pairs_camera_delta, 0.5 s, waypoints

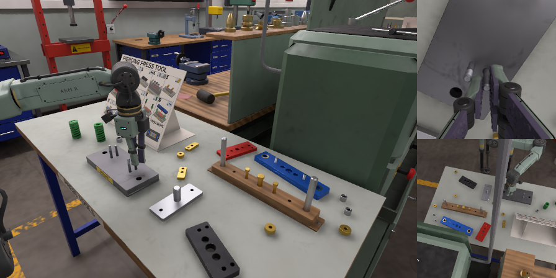R -215 59 776, -2 88 48, 24 -46 86, 7. Base. Camera 485, 2 -88 -47

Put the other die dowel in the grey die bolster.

position x=+0 y=+6 z=+3 grip=+11 | base forward=+0 left=+0 turn_left=+0.0
